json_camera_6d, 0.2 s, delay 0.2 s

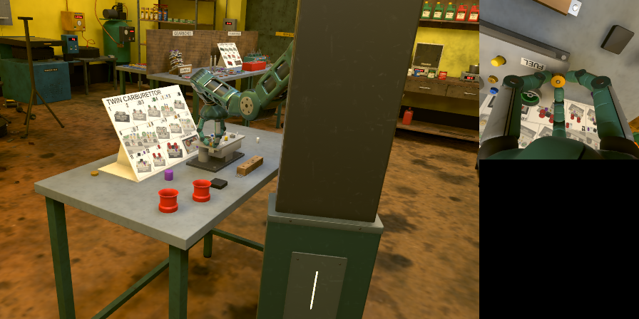R -100 -64 1403, -7 94 34, -61 23 -76, 27, tips 0 -23 152, 18 11 152, -18 10 152. Base. Camera 545, 7 -94 -35
{"arm": {"position": [-0.100, -0.064, 1.403], "rotation": [0.788, 0.264, -0.556, -0.611, 0.229, -0.758], "gripper": 0.027, "thumb": [0.000, -0.023, 0.152], "index": [0.018, 0.011, 0.152], "middle": [-0.018, 0.010, 0.152]}, "base": [0.000, 0.000, 0.000]}

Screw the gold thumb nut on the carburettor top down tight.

{"arm": {"position": [-0.100, -0.064, 1.403], "rotation": [0.991, 0.028, 0.133, 0.115, 0.352, -0.929], "gripper": 0.029, "thumb": [0.000, -0.022, 0.152], "index": [0.019, 0.012, 0.152], "middle": [-0.020, 0.011, 0.152]}, "base": [0.000, 0.000, -0.001]}
